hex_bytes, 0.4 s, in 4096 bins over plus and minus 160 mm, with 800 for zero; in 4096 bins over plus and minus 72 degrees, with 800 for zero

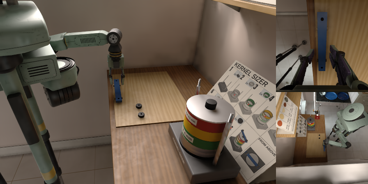R -112 509 916, 0 100 0, 99 0 16, 47. Base. Camera 593, 1 54 84, 100 -1 0

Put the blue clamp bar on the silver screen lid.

7FD8079C68008008009B0800800800
